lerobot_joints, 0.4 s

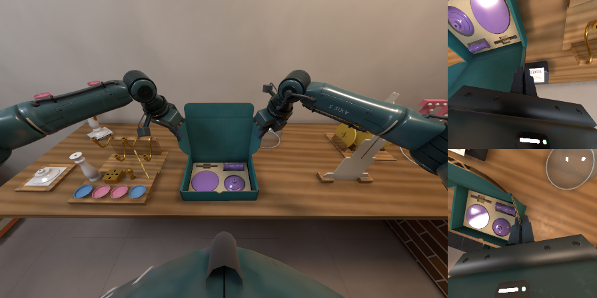R joints 86 38 -79 93 -102 78 25, 561 -133 203, 33 19 -92, 51 -86 0, 3. L joints 90 43 -84 95 82 -75 22, 559 167 203, 33 -19 -93, 50 86 0, 3. Torso joints 407. Base. Head 0 41. Camera 113 0 523, 75 0 -66, 0 -100 0
{"right_j1.pos": 86.5, "right_j2.pos": 38.0, "right_j3.pos": -79.1, "right_j4.pos": 93.5, "right_j5.pos": -101.7, "right_j6.pos": 78.5, "right_j7.pos": 24.9, "right_grip.pos": 2, "left_j1.pos": 90.3, "left_j2.pos": 43.4, "left_j3.pos": -84.4, "left_j4.pos": 94.6, "left_j5.pos": 82.5, "left_j6.pos": -75.0, "left_j7.pos": 21.7, "left_grip.pos": 2, "t1.pos": 406.9, "forward.pos": 0.0, "left.pos": 0.0, "turn_left.pos": 0.0, "pan.pos": 0.1, "tilt.pos": 41.3}

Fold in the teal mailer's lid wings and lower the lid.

{"right_j1.pos": 87.2, "right_j2.pos": 35.8, "right_j3.pos": -80.1, "right_j4.pos": 95.7, "right_j5.pos": -106.5, "right_j6.pos": 81.4, "right_j7.pos": 42.8, "right_grip.pos": 4, "left_j1.pos": 90.8, "left_j2.pos": 41.6, "left_j3.pos": -85.1, "left_j4.pos": 97.6, "left_j5.pos": 77.2, "left_j6.pos": -77.6, "left_j7.pos": 40.2, "left_grip.pos": 4, "t1.pos": 407.0, "forward.pos": 0.0, "left.pos": -0.2, "turn_left.pos": 0.0, "pan.pos": 0.1, "tilt.pos": 41.3}
